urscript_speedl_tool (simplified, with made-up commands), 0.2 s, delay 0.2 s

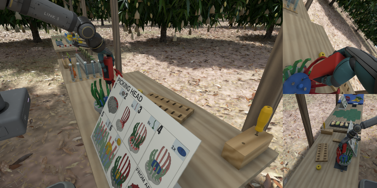R -163 224 704, 1 100 4, 47 -4 88, 35, tips 6 15 104, 21 61 105, 8 64 105. Base. Camera 479, 0 46 89, 100 0 0

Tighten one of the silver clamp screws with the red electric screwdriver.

speedl(in_tool([0.000, 0.000, 0.000, 0.00, 0.00, 0.00]), a=5)
rq_move(192)
set_thumb([0.009, -0.001, -0.002])
set_index([0.000, 0.000, 0.000])
set_middle([0.000, 0.000, 0.000])
set_base([0.000, 0.000, 0.00])
